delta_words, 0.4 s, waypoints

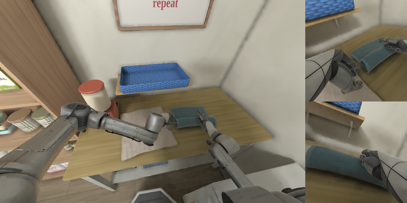R 326 658 421, -34 83 45, 8 -45 89, 33, tips 32 110 94, 29 155 105, 5 165 111, -20 156 105. L 117 572 369, 37 93 -6, -15 0 -99, 20, tips 16 -32 134, 25 -68 136, 7 -69 135, -11 -69 132. Base. Camera 674, 0 69 73, 100 0 0

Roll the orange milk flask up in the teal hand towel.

R left 5 down 3 away 69 tipnear 1 open 11t497489513i500500500r501500500 L right 10 down 4 away 9 cw 1 open 1t500501500m500500500r500501500 B500500500
